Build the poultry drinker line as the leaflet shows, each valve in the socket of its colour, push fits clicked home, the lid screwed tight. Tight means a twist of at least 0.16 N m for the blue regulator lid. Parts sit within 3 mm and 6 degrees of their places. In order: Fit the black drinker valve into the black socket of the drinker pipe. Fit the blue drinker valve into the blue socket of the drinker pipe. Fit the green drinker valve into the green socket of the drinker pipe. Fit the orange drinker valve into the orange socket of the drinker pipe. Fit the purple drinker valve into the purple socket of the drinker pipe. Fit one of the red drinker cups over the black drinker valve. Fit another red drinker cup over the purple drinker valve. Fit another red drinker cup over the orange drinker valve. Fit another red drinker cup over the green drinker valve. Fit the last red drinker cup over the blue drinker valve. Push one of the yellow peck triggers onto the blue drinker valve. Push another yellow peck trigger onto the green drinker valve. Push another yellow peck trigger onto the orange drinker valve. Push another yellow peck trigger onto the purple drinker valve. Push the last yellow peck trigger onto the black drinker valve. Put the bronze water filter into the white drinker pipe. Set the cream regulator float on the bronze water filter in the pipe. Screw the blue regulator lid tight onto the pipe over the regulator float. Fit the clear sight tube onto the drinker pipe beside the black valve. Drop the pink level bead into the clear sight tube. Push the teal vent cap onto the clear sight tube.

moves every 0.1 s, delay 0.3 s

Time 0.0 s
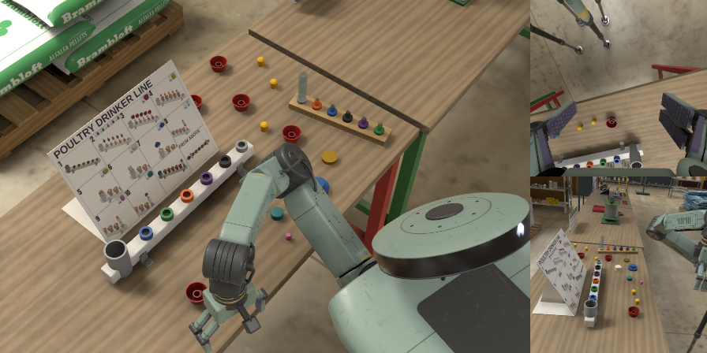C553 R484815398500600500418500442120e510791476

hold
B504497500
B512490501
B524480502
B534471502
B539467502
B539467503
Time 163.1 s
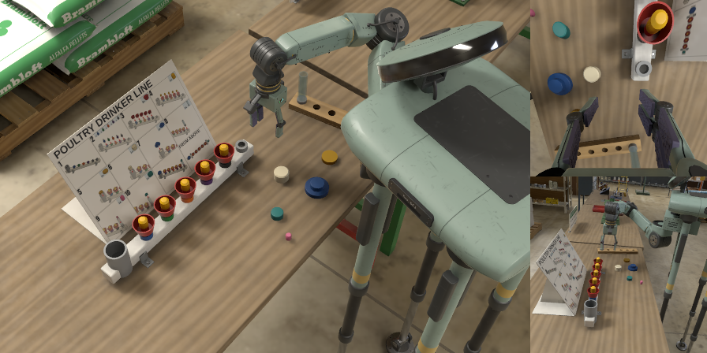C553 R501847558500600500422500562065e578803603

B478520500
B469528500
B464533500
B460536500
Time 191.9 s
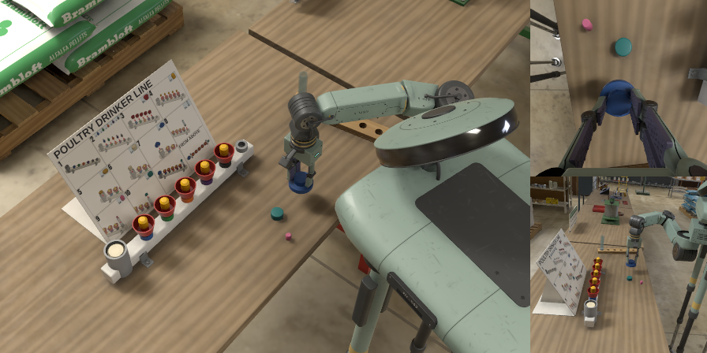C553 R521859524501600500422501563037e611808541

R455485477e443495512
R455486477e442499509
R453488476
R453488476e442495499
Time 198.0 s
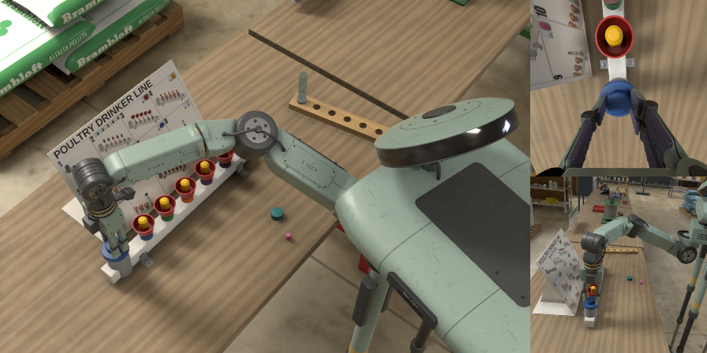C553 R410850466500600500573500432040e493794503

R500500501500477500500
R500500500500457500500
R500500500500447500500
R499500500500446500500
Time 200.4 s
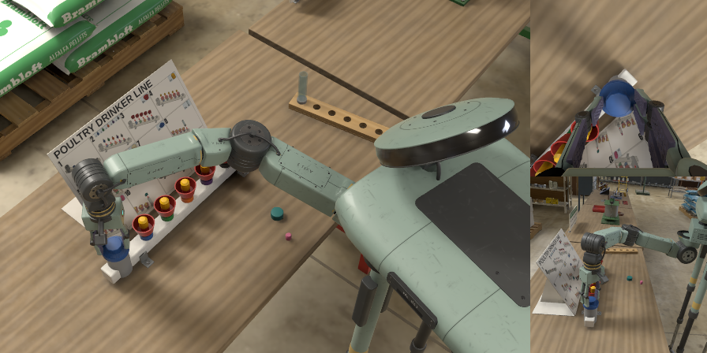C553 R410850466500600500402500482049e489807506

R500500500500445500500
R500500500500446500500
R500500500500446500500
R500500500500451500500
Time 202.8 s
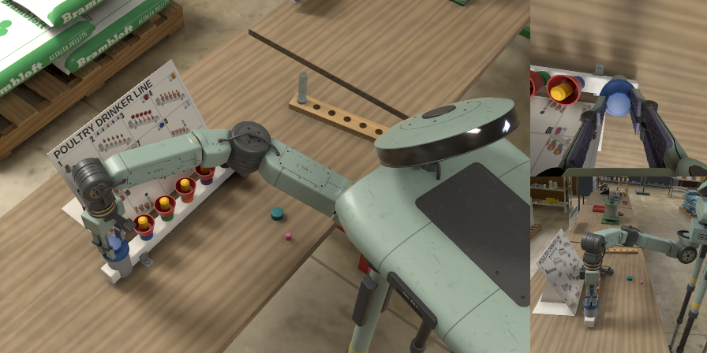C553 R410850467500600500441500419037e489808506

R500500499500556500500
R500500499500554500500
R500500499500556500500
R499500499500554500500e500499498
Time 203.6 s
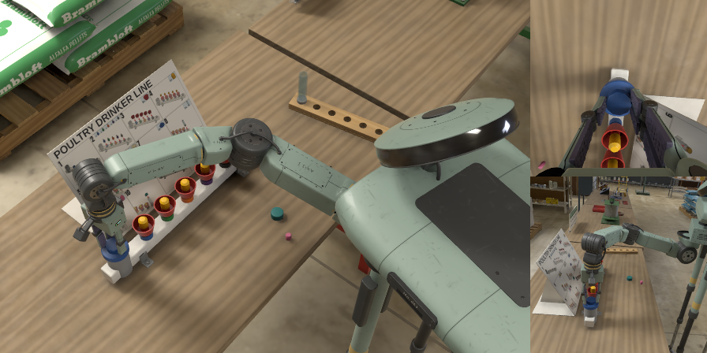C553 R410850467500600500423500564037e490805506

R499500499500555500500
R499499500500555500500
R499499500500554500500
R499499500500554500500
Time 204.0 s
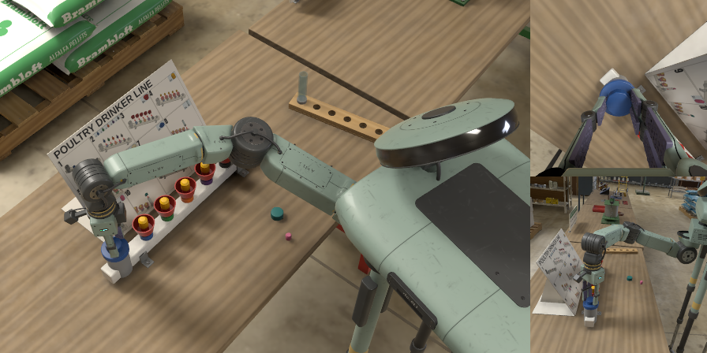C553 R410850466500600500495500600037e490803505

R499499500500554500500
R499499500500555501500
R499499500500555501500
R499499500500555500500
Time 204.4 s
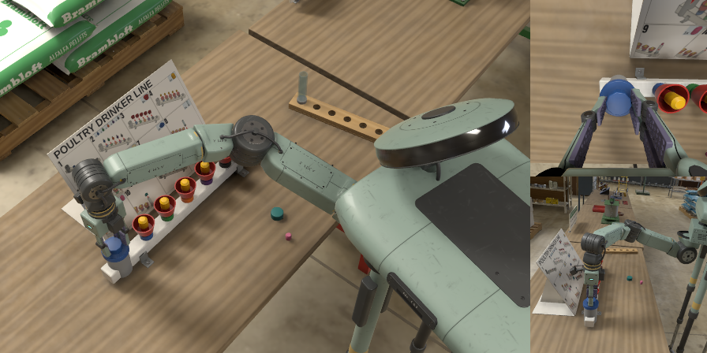C553 R410850466500600500569500572037e491801504

R500499500500554500500
R500499500500555500500
R500499500500555500500
R500499500500550500500
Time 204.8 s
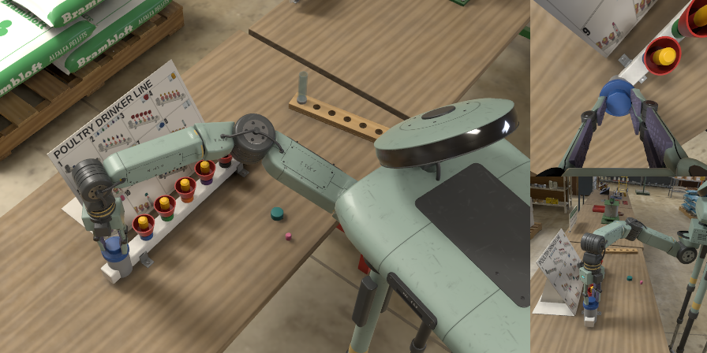C553 R410850466500600500600500499037e492798504

R500499500500531500500
R500499500500511500500
hold
hold
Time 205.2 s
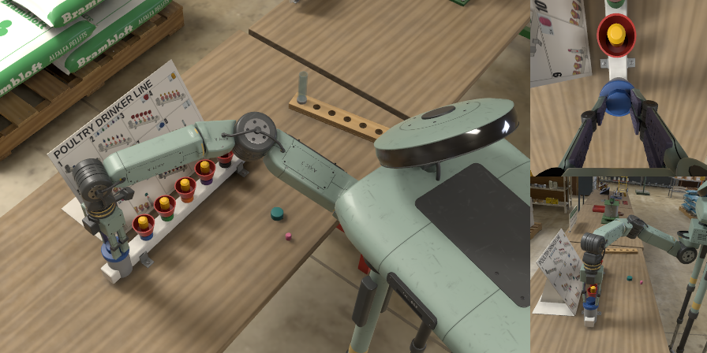C553 R410850466500600500572500431037e493795503

hold
hold
R501498500
hold
hold
R501498500500500500512
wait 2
R500500500
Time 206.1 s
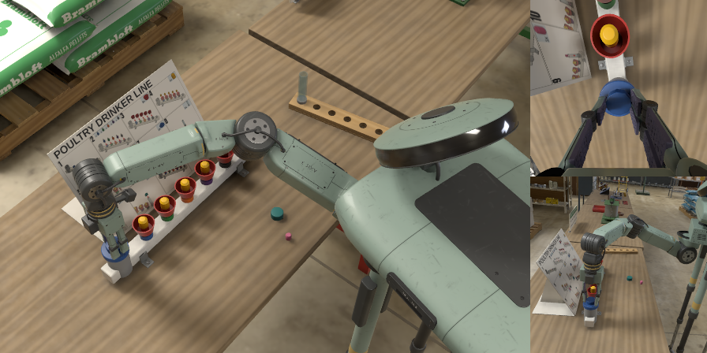C553 R410850466500600500569500428037e493795503

hold
hold
R500500500500488500500
R500500500500467500500
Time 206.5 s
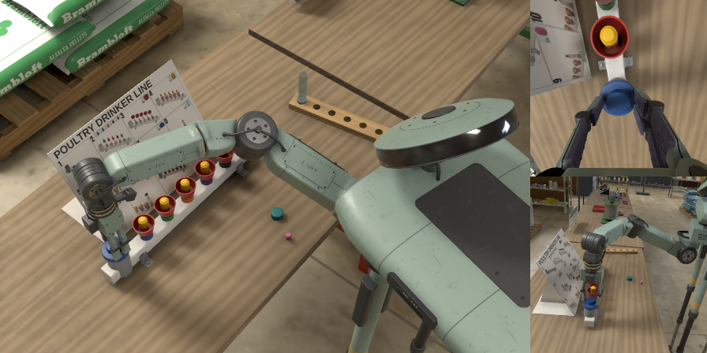C553 R410850466500600500569500428049e493795503

R500500500500451500500
R500500500500447500500
R500501500500447500500
R500500500500447501500
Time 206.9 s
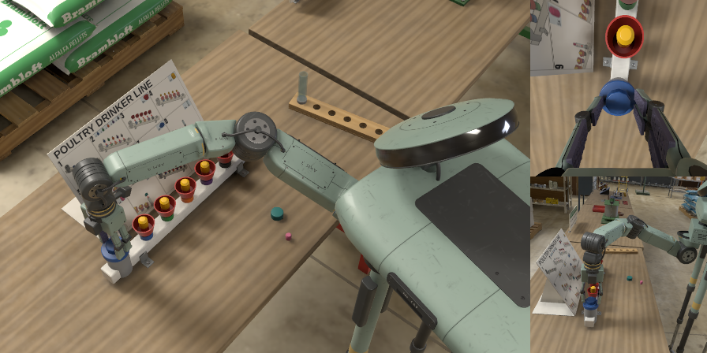C553 R410850466500600500589500454049e493796503

R500500500500445501500
R500500500500447500500
R500500500500446500500
R500500500500446500500
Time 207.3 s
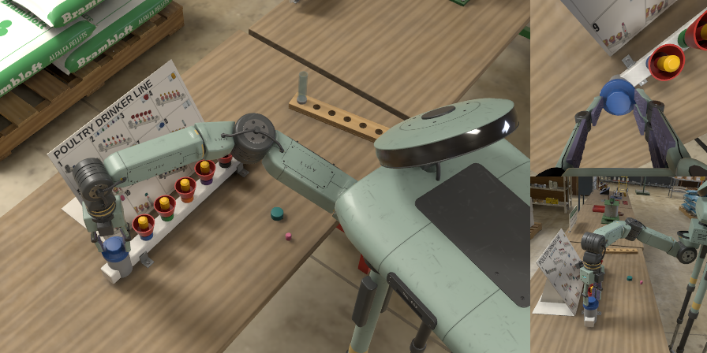C553 R410850466500600500595500531049e492799504

R500500500500445500500
R499501500501445500500
R500500500500446500500
R500500500500445500500
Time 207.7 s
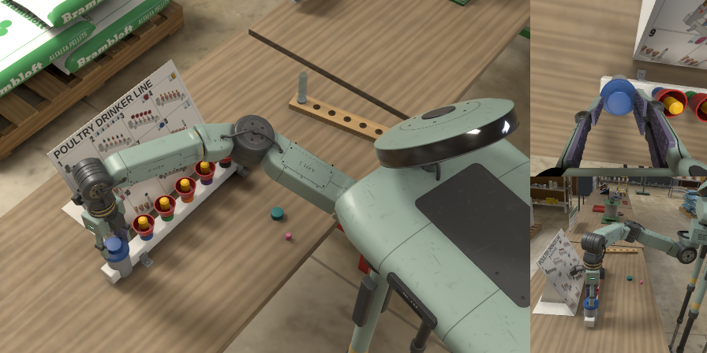C553 R410850466500600500543500590049e491801505

R500500500500446500500
R500500500500445500500
R500500500500446500500
R500500500500447500500
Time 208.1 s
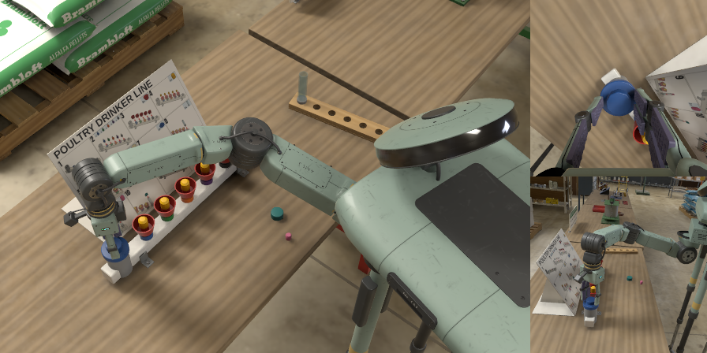C553 R410850466500600500464500593049e490804505

R500500500500446500500
R500500500500447500500
R500500500500446500500
R500500500500445500500
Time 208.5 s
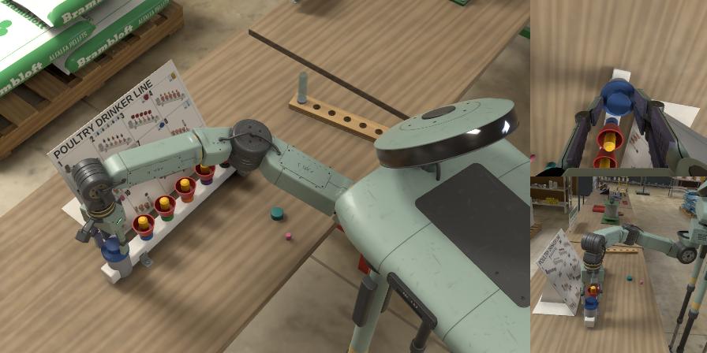C553 R410850466500600500408500539049e490806505

R500500500500445500500
R500500500500446500500
R500500500500446500500
R500500500500446500500
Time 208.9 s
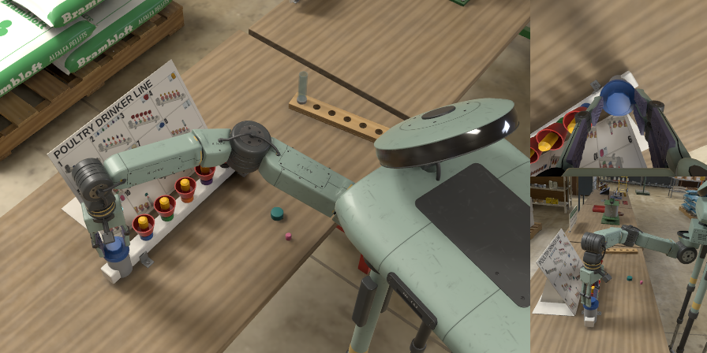C553 R410850466500600500408500460049e489807506

R500500500500446500500
R500500500500446500500
R500500500500458500500
R500500500500479500500
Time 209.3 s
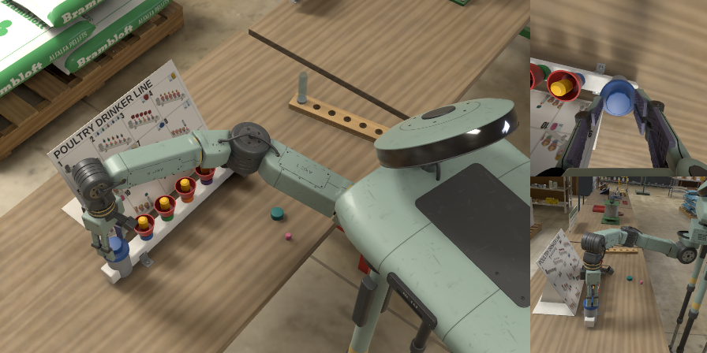C553 R410850466500600500466500406049e489809506

hold
hold
R500501500500501500478
hold
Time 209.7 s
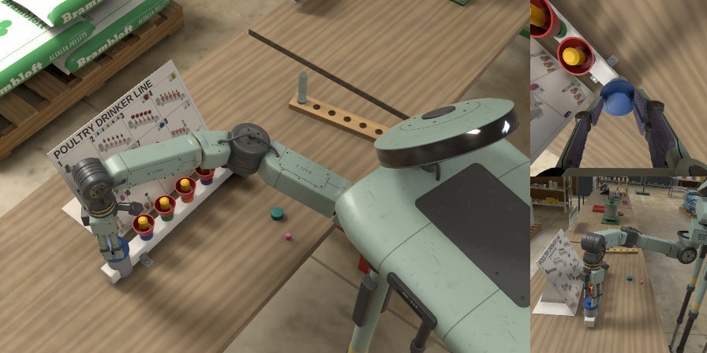C553 R410850466500600500514500401049e489810506

R500500500
hold
hold
hold
hold
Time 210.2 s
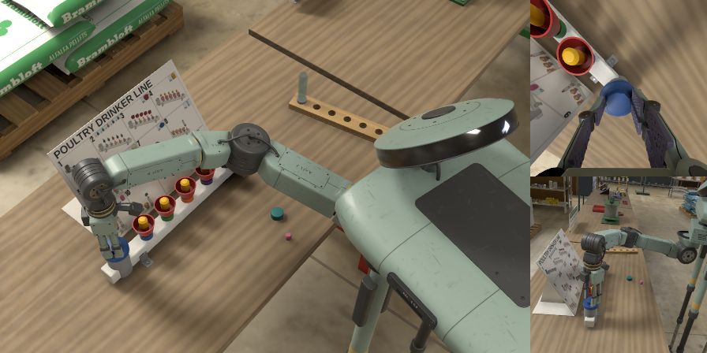C553 R410850467500600500513500401039e489810506

hold
hold
hold
R500500499500512500500
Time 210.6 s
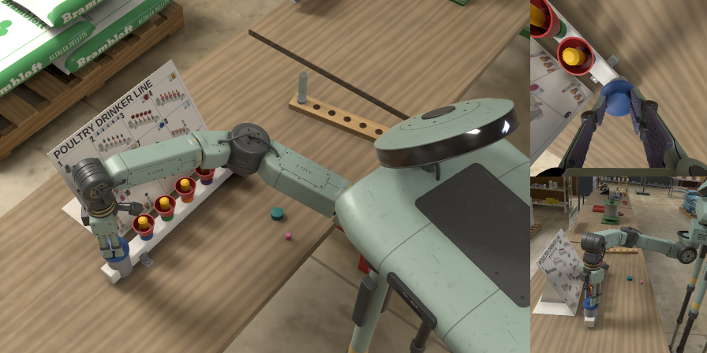C553 R410850467500600500513500401037e489810506

R500500499500533500500
R500500499500548500500
R500500499500554500500
R500499499500554500500
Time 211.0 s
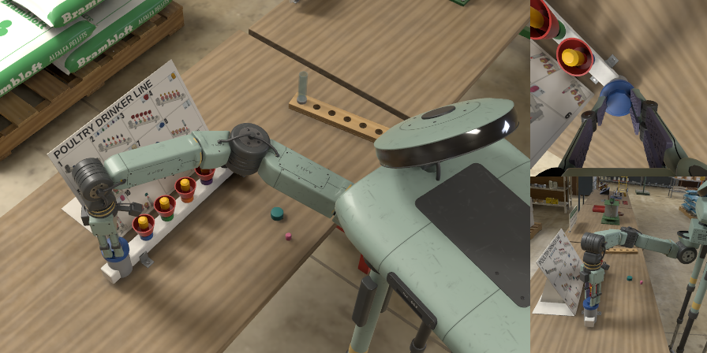C553 R410850467500600500506500400037e489810506

R500499499500555500500
R500499499500554500500
R500499499500554500500
R500499499500555500500
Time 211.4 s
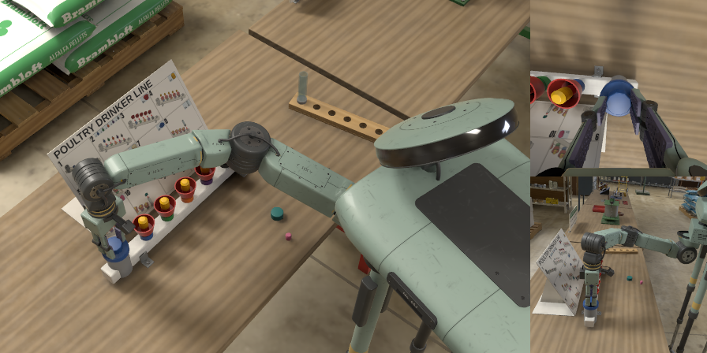C553 R410850467500600500436500423037e489808506

R500499499500554500500
R500499499500554500500
R500499499500554500500
R500499499500555500500
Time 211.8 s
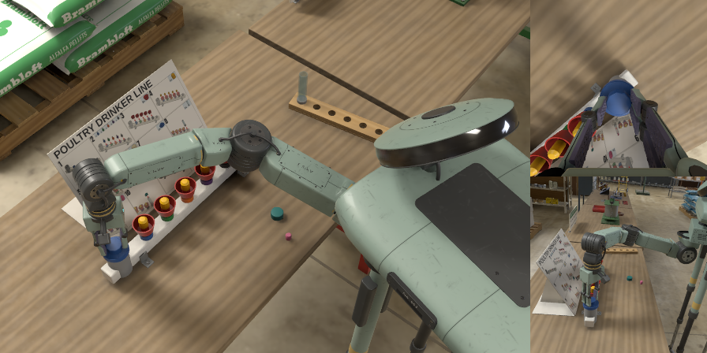C553 R410850467500600500400500493037e490807506

R500499500500554500500
R500499500500553500500
R500499499500554500500e500498499
R500499499500554500500
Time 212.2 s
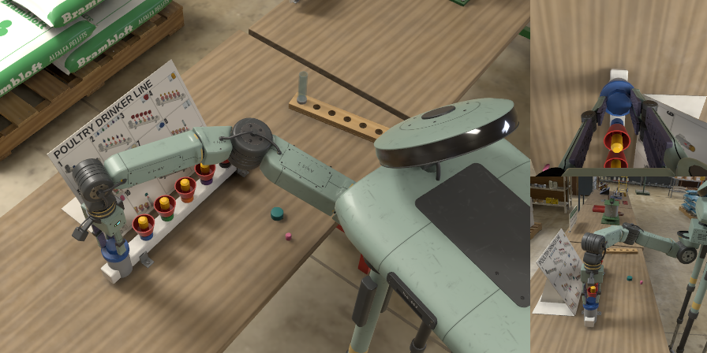C553 R410850466500600500427500568037e490805505

R500499499500555500500
R500499500500554500500
R500498500500554500500
R500498499500554500500
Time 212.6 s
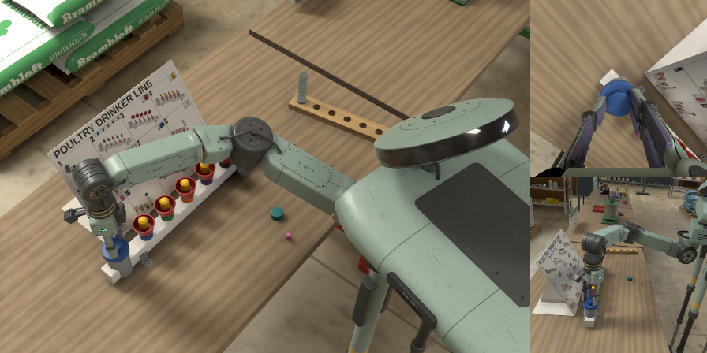C553 R410850466500600500498500600037e490803505

R500498499500554500500
R500498499500555500500
R500498499500553500500
R500498499500554500500
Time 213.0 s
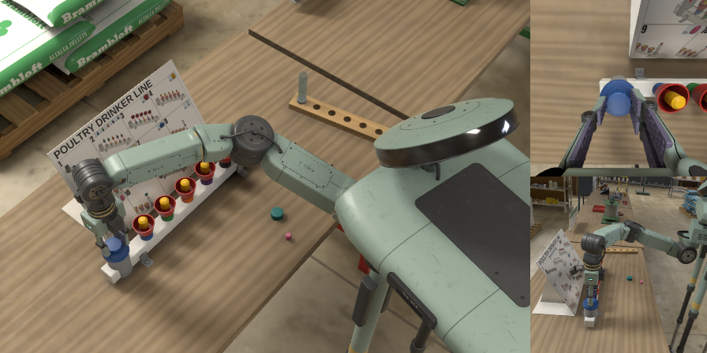C553 R410850467500600500570500571037e491801505

R500498499500554500500
R500498499500555500500
R500498499500553500500
R500498499500541500500
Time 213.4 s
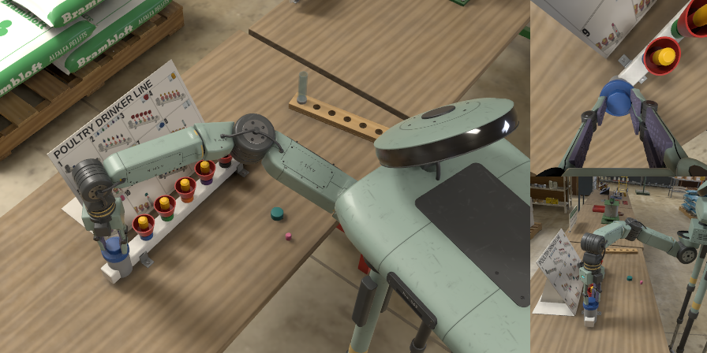C553 R410850467500600500600500498037e492798504

R500498499500520500500
hold
hold
R500498499500499500512
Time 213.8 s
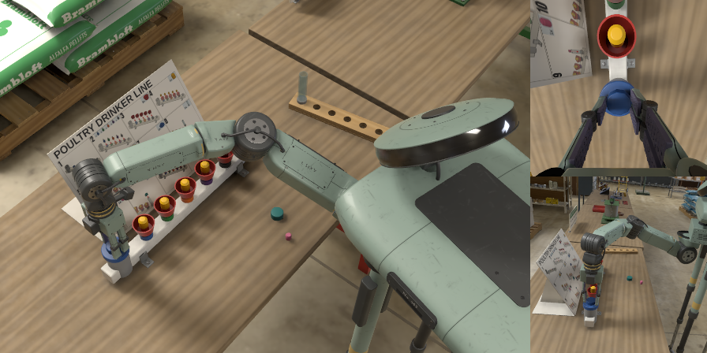C553 R410850467500600500572500431037e492796503

hold
hold
R500500501500500500500
R500500501500496500500
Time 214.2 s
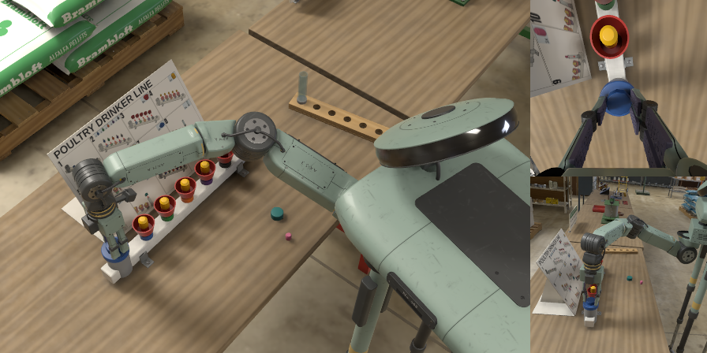C553 R410850467500600500569500427038e493795503

R500500500500478500500
R500501500500458500500
R500501501500449500500
R500501500500446500500
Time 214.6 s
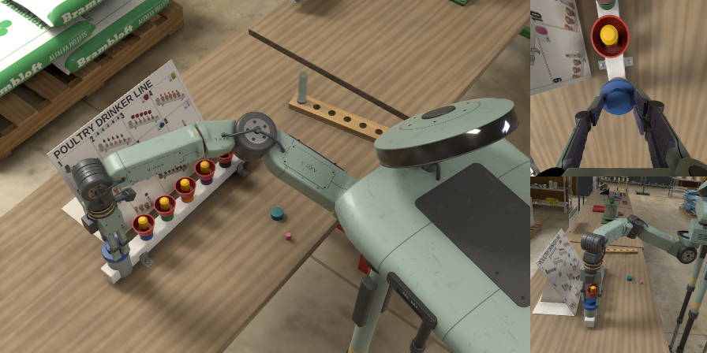C553 R410850466500600500570500429049e493795503

R500500500500446500500
R500500500500445500500
R500500500500446500500
R500500500500447500500
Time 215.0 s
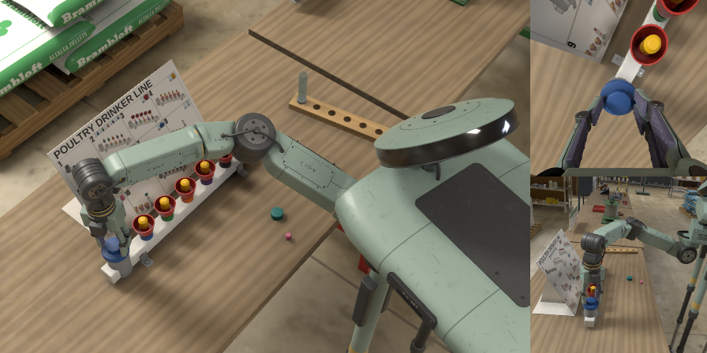C553 R410850466500600500600500491049e492798504

R500500500500447500500
R500500500500446500500
R500500500500445500500
R500500500500445500500
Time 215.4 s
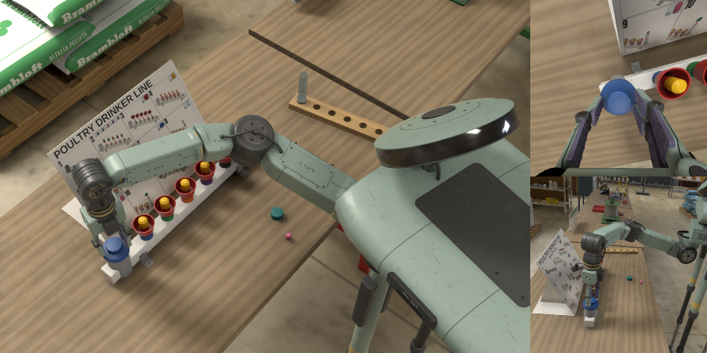C553 R410850466500600500575500566049e491801504

R500500500500447500500
R500500500500447500500
R500500500500447500500
R501500500500447500500
